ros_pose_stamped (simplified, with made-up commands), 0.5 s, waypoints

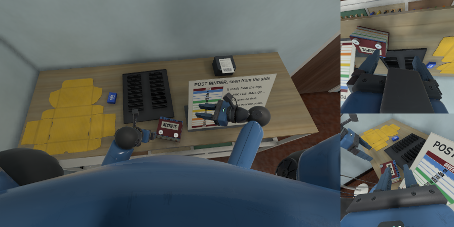R 377 -132 239, 33 80 -50, 92 -38 0, 35. L 304 126 150, 36 -7 -93, 19 98 -1, 94. Base. Head 0 66. Camera 89 0 854, 41 0 -91, 0 -100 0
right_pose: {position: {x: 0.3766, y: -0.1322, z: 0.2394}, orientation: {x: -0.719, y: -0.483, z: -0.417, w: 0.277}}
right_gripper: {position: 0.0350}
left_pose: {position: {x: 0.3037, y: 0.1259, z: 0.1500}, orientation: {x: 0.091, y: 0.978, z: -0.021, w: 0.186}}
left_gripper: {position: 0.0939}
base: {forward: 0.0000, left: 0.0000, turn_left: 0.000}
head: {pan: 0.000, tilt: 1.151}

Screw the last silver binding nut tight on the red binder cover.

right_pose: {position: {x: 0.3777, y: -0.1400, z: 0.2524}, orientation: {x: -0.716, y: -0.483, z: -0.417, w: 0.281}}
right_gripper: {position: 0.0936}
left_pose: {position: {x: 0.3028, y: 0.1435, z: 0.1527}, orientation: {x: 0.089, y: 0.974, z: -0.020, w: 0.208}}
